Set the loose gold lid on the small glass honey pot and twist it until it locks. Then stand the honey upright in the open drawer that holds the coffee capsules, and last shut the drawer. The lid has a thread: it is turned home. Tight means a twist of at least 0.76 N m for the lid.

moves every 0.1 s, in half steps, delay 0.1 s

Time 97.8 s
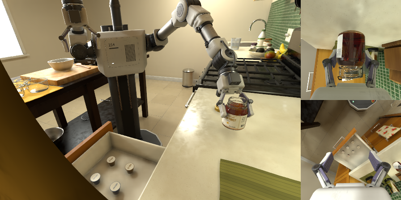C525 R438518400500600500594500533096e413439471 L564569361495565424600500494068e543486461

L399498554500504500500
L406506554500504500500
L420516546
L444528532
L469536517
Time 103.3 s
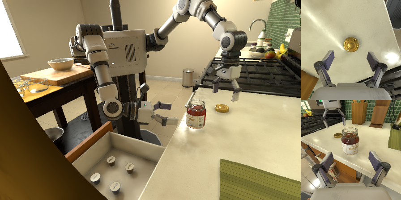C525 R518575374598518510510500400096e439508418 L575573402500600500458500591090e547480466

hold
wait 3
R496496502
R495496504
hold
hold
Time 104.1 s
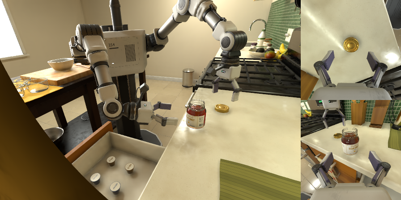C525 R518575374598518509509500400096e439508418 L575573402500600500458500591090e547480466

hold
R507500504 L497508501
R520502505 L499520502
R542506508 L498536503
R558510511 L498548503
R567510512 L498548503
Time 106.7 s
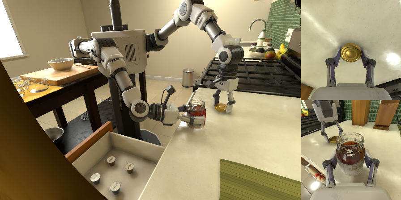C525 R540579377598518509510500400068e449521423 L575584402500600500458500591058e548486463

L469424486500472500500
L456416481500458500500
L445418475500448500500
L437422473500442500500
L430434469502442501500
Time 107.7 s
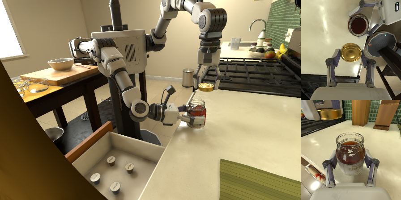C525 R540579377598517510510500400068e449521423 L548554389501600500406501535058e526475462

L474492489499482502500
L486496496499490502500
L494496499
L495498501500498500500
hold
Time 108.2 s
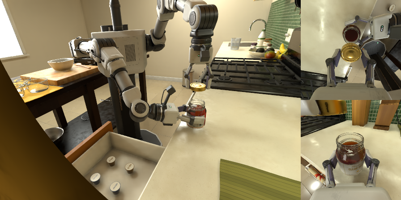C525 R540579377598517510510500400068e449521423 L541552385500600500402500519058e521476460

L496498502
hold
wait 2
L497502494
L496504484
L494512475
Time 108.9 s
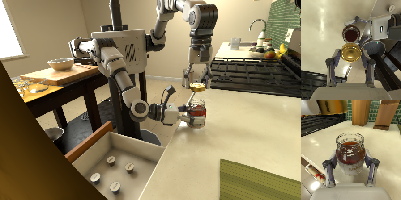C525 R540579377598517509510500400068e449521423 L540552384500600500402500518058e521477459

L493518473
L492522474
L492522482
L496522491
L498522496
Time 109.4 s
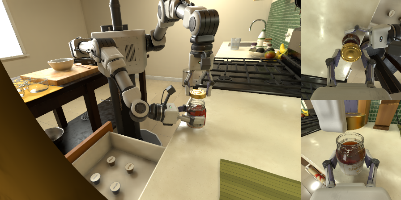C525 R540579377598517509510500400068e449521423 L539557378500600500402500519058e522487454

L497518501
R496498502500500500500 L498518503
L498516503
L498514503
L498508503
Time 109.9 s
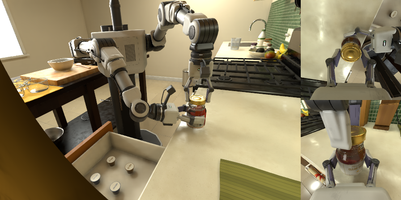C525 R540579377598518509510500400068e449521423 L539562377500600500402500519058e522489453

hold
L498498503
hold
hold
L498500503500508500500
L498502503500524500500
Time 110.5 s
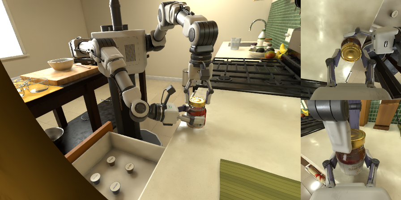C525 R540579377598518509510500400068e449521423 L539563377500600500402500519058e522490453

L498506503500548500500
L498506503500576500500
L498508503500598500500
L498506503500612500500
L498506503502616501500
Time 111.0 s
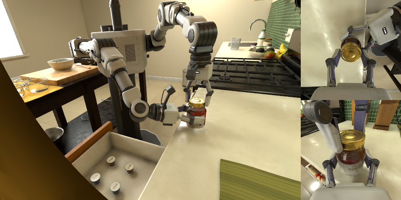C525 R540579377598517509509500400068e449522423 L539564377501600499422501563058e522490453

L498506503502618501500
L498508503502620501500
L498506503502620501500
L498506503503620499500
L498506503501620498500
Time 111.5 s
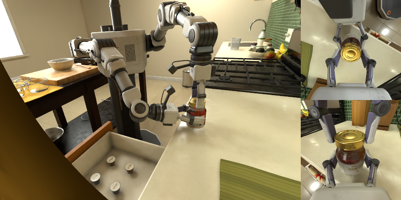C525 R540579377598517509509500400068e449522423 L539564377500600499512501599058e522490453

L497506505501620498500
L498504503501620498500
L498504503503618499500
L497506505501618498500
L499506506501620498500
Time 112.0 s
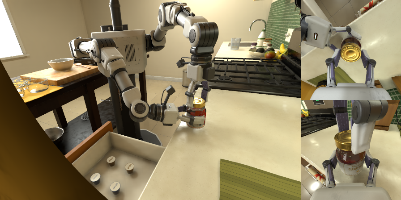C525 R540579377598517509509500400068e449522423 L539564377499600499591501542058e523490453

L500506504501620498500
L500506504501620498500
L500506504499618497500
L500506504499614497500
L500506504499602497500
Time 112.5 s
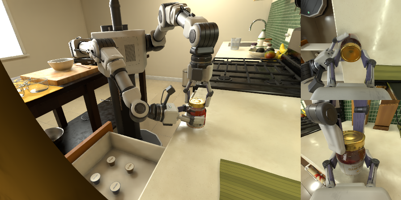C525 R540579377598517509509500400068e449522423 L539564377499600500583501444058e523491452

L500506504499586497500
L500504504499570497500
L500506504499556497500
L500506504499546497500
L500506504498540499500
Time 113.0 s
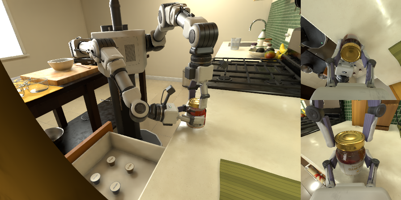C525 R540579377598517509510499400068e449522423 L539565377499600501527501404058e522491452

L501506503498538499500
L501506503498540499500
L501506503498540499500
L501506503498536499500
L501506503498528499500
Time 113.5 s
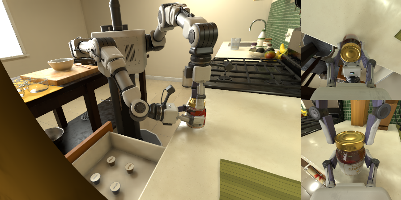C525 R540579377598517507508499400068e450521424 L539565377500600501496501400058e522491452

R499500502500500500500 L499500502500500500500
hold
hold
L498498503500494500500
hold
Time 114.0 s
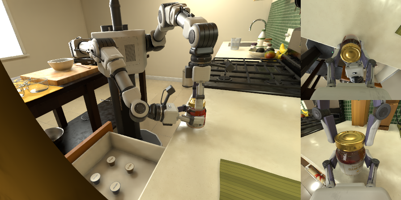C525 R540579377598517509509500400068e449521423 L539565377500600500489500401058e522491452

R499498502499504502521 L498498503502494501518
hold
R499498502
hold
hold
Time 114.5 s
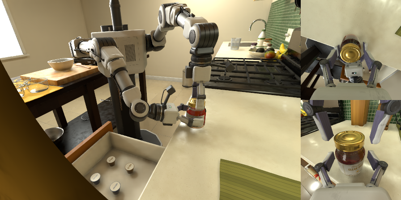C525 R540579377598518508508500400090e450520424 L539565377499600501491501400076e522491452

R498498503498500503500 L498490503498500499500
R500496504499498509500 L501476503
R501494505499496518500 L510458503494498499500
R501490505497494526500 L524448502486496496500
R501490505495494529500 L542452504476492493500
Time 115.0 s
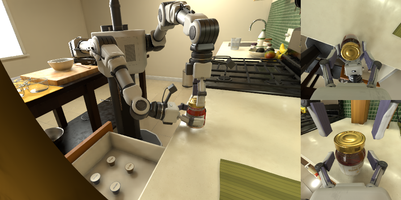C525 R541579377597524509509500400090e450518424 L540561377500600499492499400076e523489453

R501490505496494530500 L557464506469490494500
R501492503497494526500 L565472508465490493500
R499494502498496520500 L567476509464490490500
R499496502497498512500 L563476511462490489500
L559474514462490489500
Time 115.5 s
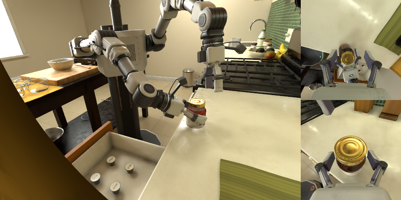C525 R542577377589545512514499401090e451514426 L554552377506596474499474403076e528473463

L555474516462490489500
R495496504 L553476517464490490500
L540480514472492493500
L526486511481494493500
L512492507489498496500
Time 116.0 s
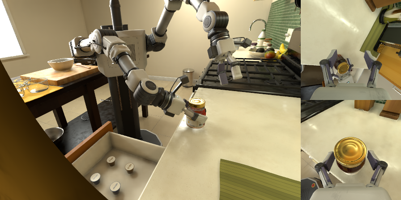C525 R542577377587547512514499401090e452513426 L568547381516584447503446416076e535463475

hold
hold
hold
L496498502
R496498502500500500460
hold
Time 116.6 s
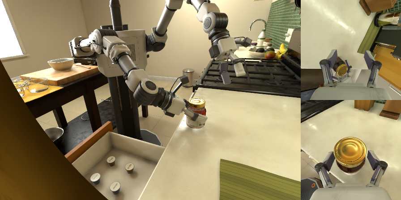C525 R542577377587547512514499401090e452513426 L570546381518580443503442419076e536461477

hold
hold
R496498502500500500500
R496492502
R495482501
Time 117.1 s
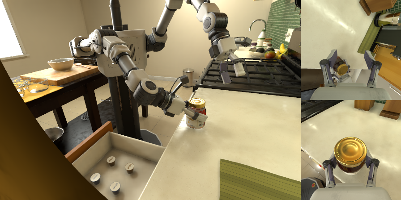C525 R542577377587547512515499401068e452513426 L570546381518581443503442419076e536461477

R479472492500502500500
R459464483500504500500
R431468467500508500500
R413480454500510500500
R402492445500512500500
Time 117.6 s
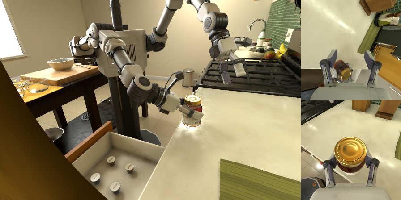C525 R535572373587548510511499401068e448506425 L570546381518581443503442419076e536461477

R402496442500512500500
R400496441500512500500
R401496444500512500500
R401498444500512500500
R406502447498510499500
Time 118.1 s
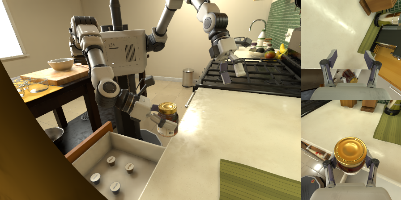C525 R511572359588547501501500400068e435501418 L570546381518581443503442419076e536461477

R421524456497510501500
R444550469
R470578485500504500500
R487596495
R496608502
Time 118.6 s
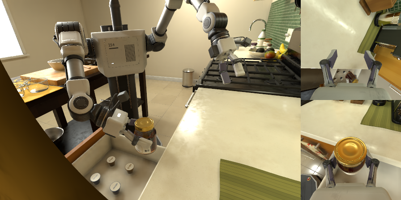C525 R495581349588547495495499400068e424507411 L570546381518581443503442419076e536461477

R497610505
R497606505
R497598505
R497582505
R498560503
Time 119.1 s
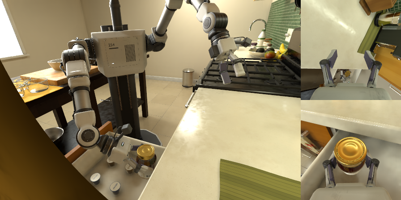C525 R494608348588547495495499400068e424532409 L570546381518581443503442419076e536461477

R500534504
R500516504
hold
R497498505
hold
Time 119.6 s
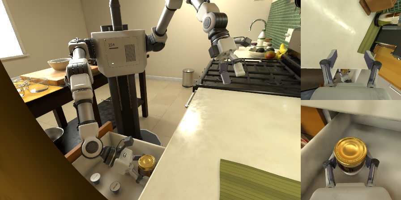C525 R495617348588547494494499400068e424543410 L570546381518580443503442419076e536461477

hold
hold
R497494505
hold
hold
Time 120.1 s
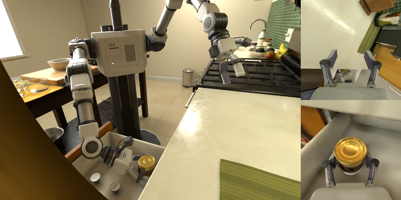C525 R494617348588547494494499400068e424543410 L570546381518581443503442419076e536461477

hold
R497494505
hold
hold
hold
